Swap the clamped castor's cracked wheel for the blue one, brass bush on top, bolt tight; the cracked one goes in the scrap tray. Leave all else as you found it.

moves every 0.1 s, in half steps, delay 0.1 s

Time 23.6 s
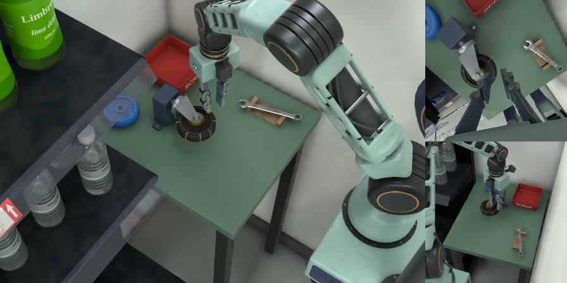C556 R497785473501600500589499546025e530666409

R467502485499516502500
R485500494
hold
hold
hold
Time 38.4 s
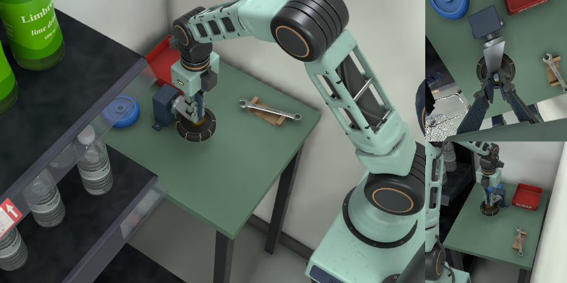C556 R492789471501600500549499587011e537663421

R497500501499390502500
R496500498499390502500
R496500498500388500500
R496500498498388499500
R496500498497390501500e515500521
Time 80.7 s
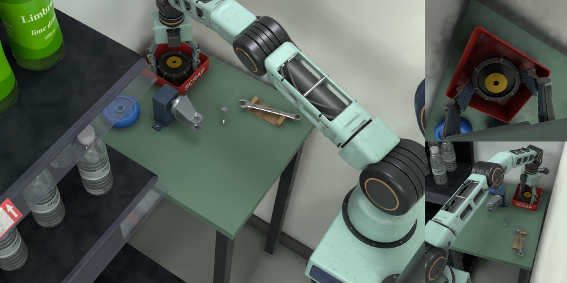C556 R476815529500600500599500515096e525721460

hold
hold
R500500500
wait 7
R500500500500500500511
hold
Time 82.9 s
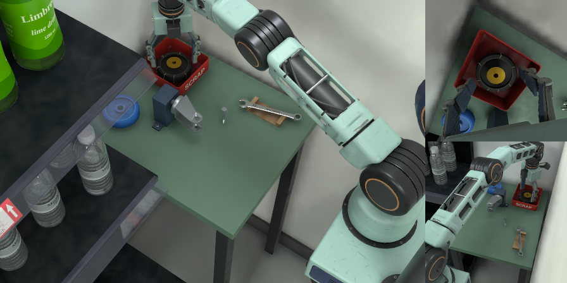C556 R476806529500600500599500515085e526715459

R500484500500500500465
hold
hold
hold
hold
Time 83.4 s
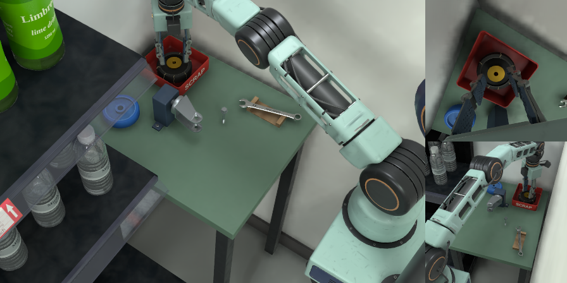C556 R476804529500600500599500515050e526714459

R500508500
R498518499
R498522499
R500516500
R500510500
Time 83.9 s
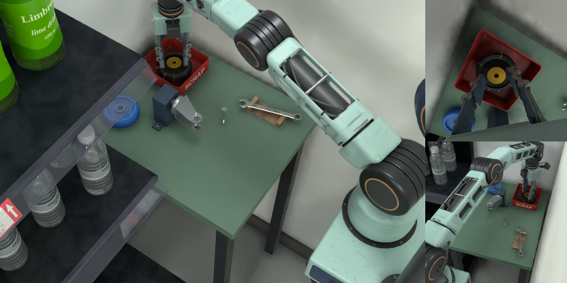C556 R476807529500600500599500515050e525716459

hold
R502504501499502497500
R502504501499502497490
R502504501500500500490
R502504501500500500490
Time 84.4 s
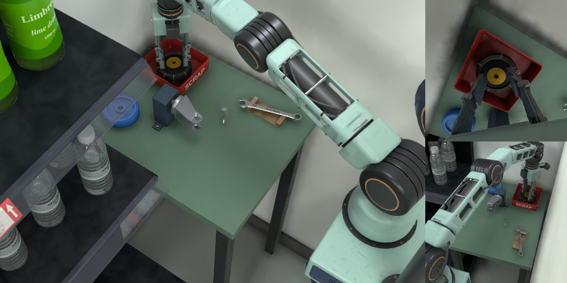C556 R476808529500600500599500514041e526718459

R498500499500500500460
hold
hold
hold
hold
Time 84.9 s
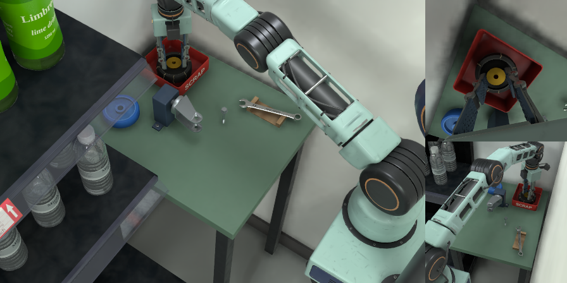C556 R476808529500600500599500514040e525718459

hold
hold
hold
hold
R500486500
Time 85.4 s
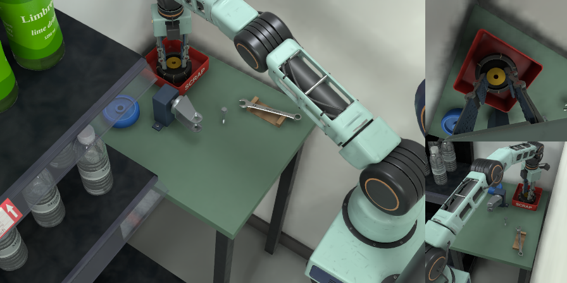C556 R476808529500600500599500514039e525718459

R499474502
R500468500
R500468500
R499462497500498500500
R494458493500494500500
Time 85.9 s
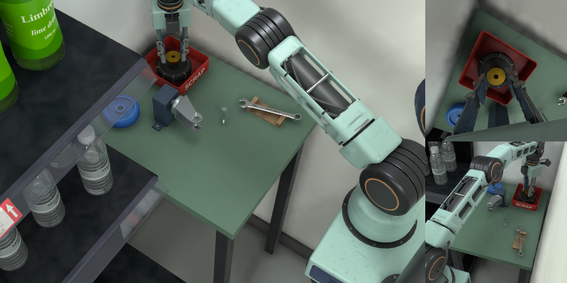C556 R475799529500600500599500515039e526713459

R477470476500484500500
R460484460501474498500
R452496448501468498500
R449500445500466500500
R449500445500464500500
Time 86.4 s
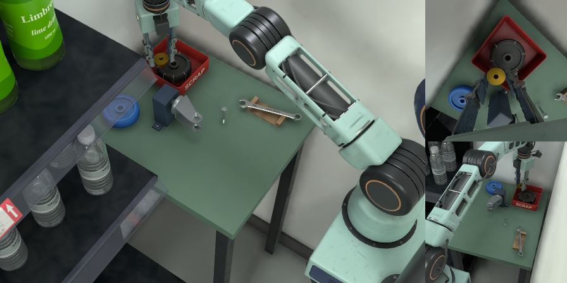C556 R466795518500600500593499538039e522708452

R447500444498464499500
R446500446498464499500
R446500446499464502500
R447500444499466502500
R449500445500466500500
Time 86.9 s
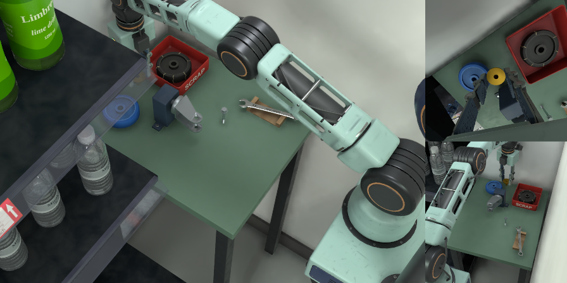C556 R451795502500600500574500567039e516709445

R450504447500466500500
R453510451497468501500
R468518468499478502500
R484528485500490500500
R496520494
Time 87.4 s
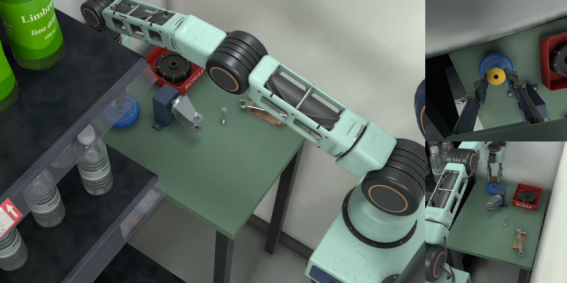C556 R441799492500600500557500582039e511714441

hold
hold
hold
R506506500
R509510499
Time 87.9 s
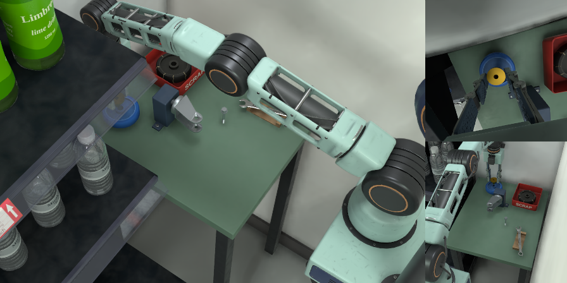C556 R442801491500600500557500582039e511713441

R506506500
hold
hold
hold
R500504500
R498508499
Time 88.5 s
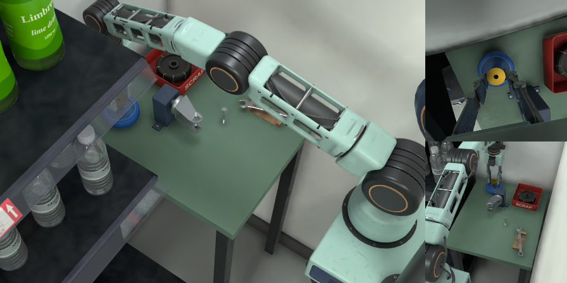C556 R443802491500600500557500582039e511713441

R498512499
R500512500
R500512500
R500510500
R500510500
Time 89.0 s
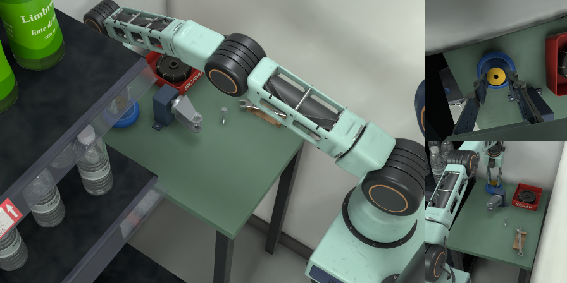C556 R442805491500600500557500582039e511714441

R500510500
R500512500
R500512500
R500510500
R500510500
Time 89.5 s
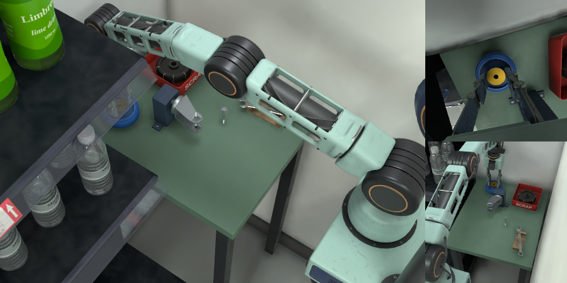C556 R442808491500600500557500582039e511716441

R500510500
R500510500
R500510500
R500500500
hold
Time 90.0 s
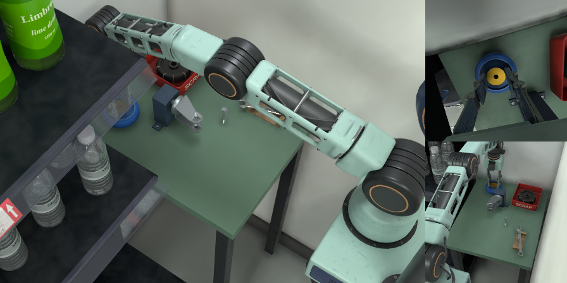C556 R442809491500600500557500582039e511717442

hold
hold
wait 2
R500500500502498501511
hold
R500494500500500500500
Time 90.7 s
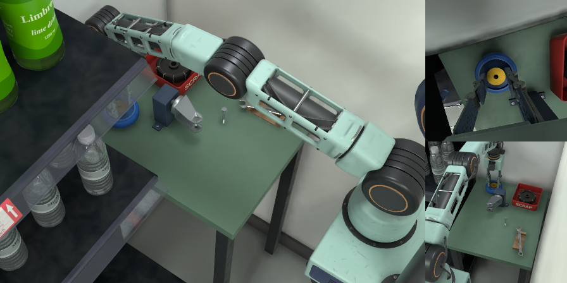C556 R442809491500600501556500583043e511715441

R500488500500500500540
R500490500500500500540
R500494500500500500540
R500500500500500500540
R500502500500500500530
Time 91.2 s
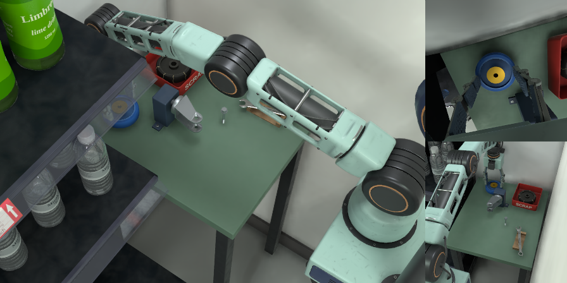C556 R442807491500600501556500583090e511714441

hold
R500500500
hold
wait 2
R500512500
R498524499
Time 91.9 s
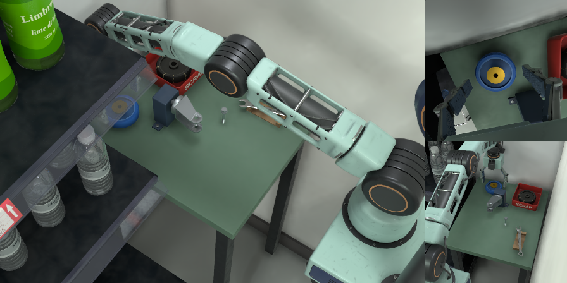C556 R442807491500600501556499583113e511715441

R498532499
R498530499
R500526500
R500522500
R500512500
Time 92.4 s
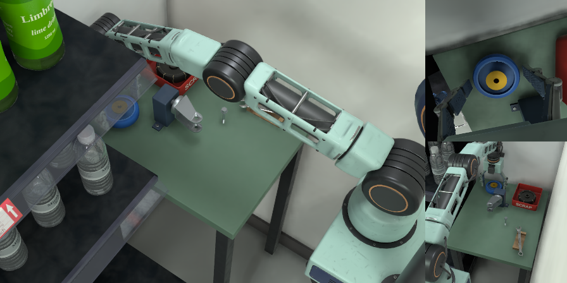C556 R442815491500600500556499583113e510720442

hold
R500500500
R500500500500500500460
R500500500500500500460
R500500500500500500460
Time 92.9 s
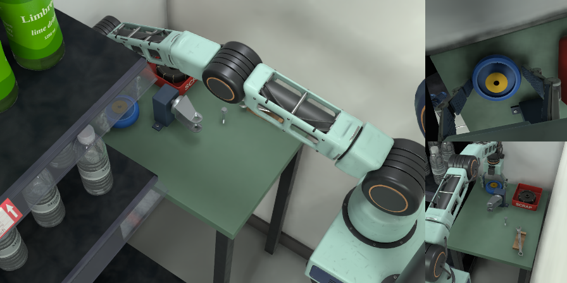C556 R442816491500600501556500583101e510720442

R500500500500500500460
R500500500500500500490
R500500500500500500490
R500500500500500500490
hold
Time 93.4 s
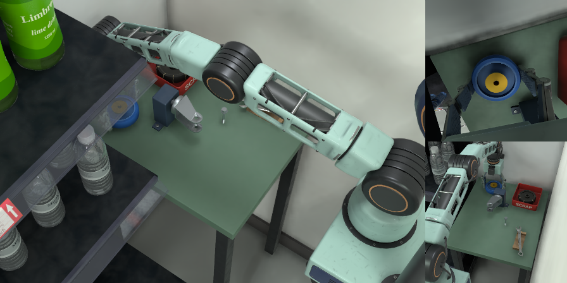C556 R442816491500600501556499583095e510720442

hold
hold
R500478500
R502452501
R503426499
R506414496
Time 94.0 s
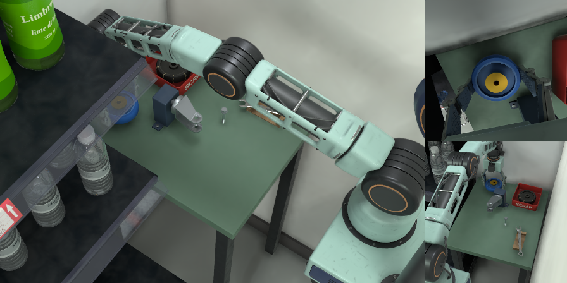C556 R442807491500600501556500583095e511714441

R509402495
R514404493498500499500
R535430482
R559460472
R579480459
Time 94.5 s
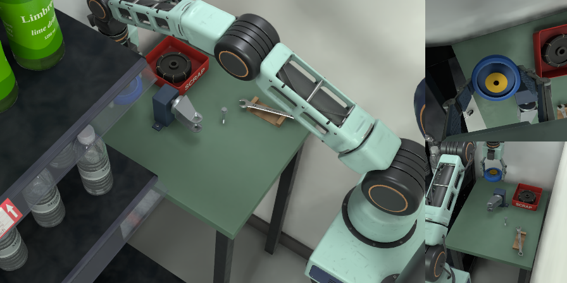C556 R450787487500600500556500583095e518693436

R590492452
R595498452
R598500451
R598498451
R597498453
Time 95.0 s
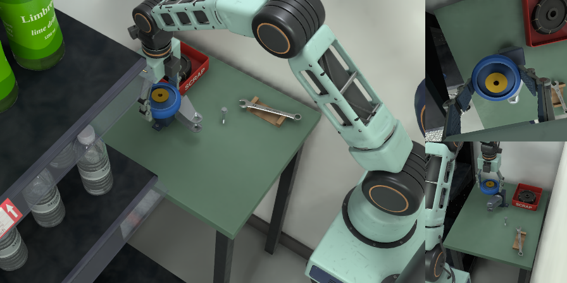C556 R476786475499600501556500583095e533669426

R595498452
R595500452
R595500452
R592502453
R576514462
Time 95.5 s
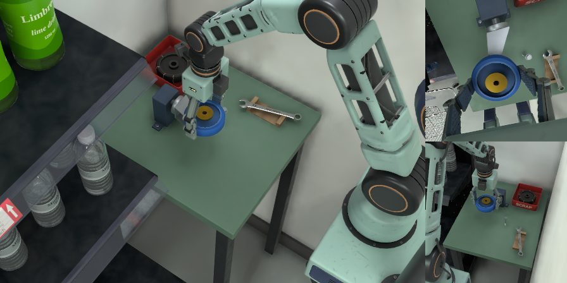C556 R502787462499600501556500583095e548656418

R554532472
R529552486
R508560497
R491548505
R482528512
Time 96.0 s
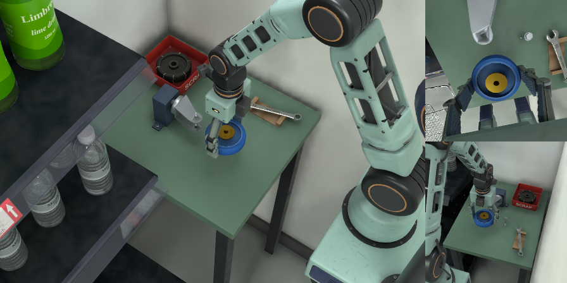C556 R508799459500600500556500583095e545659422

R475510518
R472502521
R473498519
R476498516
R485498509
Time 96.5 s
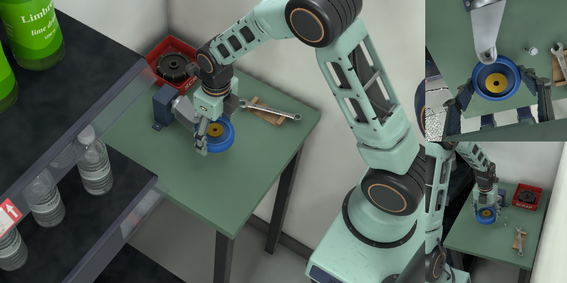C556 R501801464500600500556500583095e541663425

hold
R500498500
hold
hold
R499498502
R496498505
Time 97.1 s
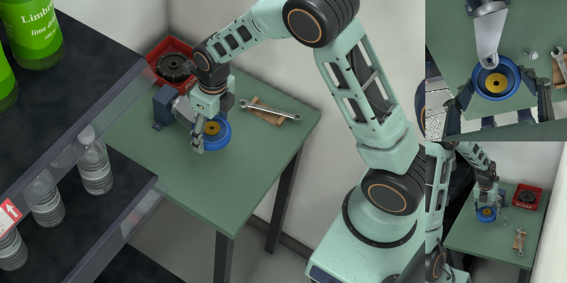C556 R501801464500600500556500583095e540663425

R493498506
R491500505
R492500503
R494498504
R496496505
